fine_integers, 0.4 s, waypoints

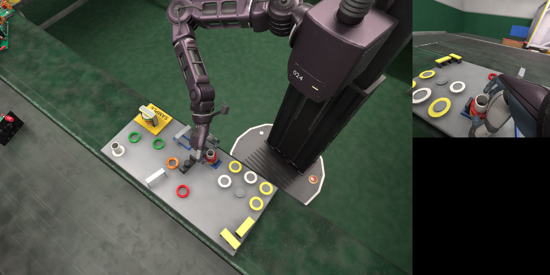R 415 -74 804, -13 51 -85, 97 25 0, 32, tips 11 9 92, 13 70 92, 5 37 55, -9 35 48, -18 34 44. Base. Camera 675 208 1617, -31 -37 -87, -76 65 0
41458,-7364,80442,-16330,-21000,-4666,3173,1135,882,9161,1287,6956,9178,523,3675,5523,-850,3502,4840,-1823,3397,4388,0,0,0

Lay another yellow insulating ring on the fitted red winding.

39069,-4003,82442,-14608,-25387,-1780,3094,1218,912,9074,1287,7012,9176,523,3641,6154,-859,3381,5317,-1770,3341,4655,-55,-17,0
